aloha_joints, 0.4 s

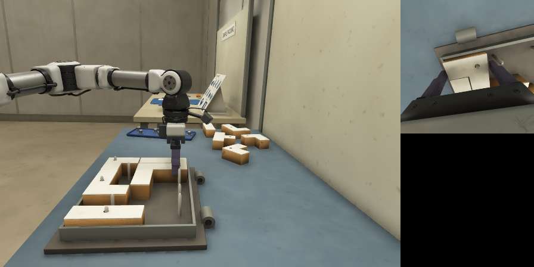R joints -76 96 89 105 84 90 -30, 693 193 52, 0 0 -100, 1 -100 0, 98. Torso joints 606. Base. Camera 699 -495 316, 8 96 -25, 100 -8 3
[-1.325, 1.671, 1.549, 1.835, 1.469, 1.563, -0.523, 0.89, 0.606, 0.000, 0.000, 0.000]

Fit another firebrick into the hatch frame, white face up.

[-1.325, 1.682, 1.535, 1.831, 1.453, 1.575, -0.521, 0.86, 0.606, 0.000, 0.000, 0.000]
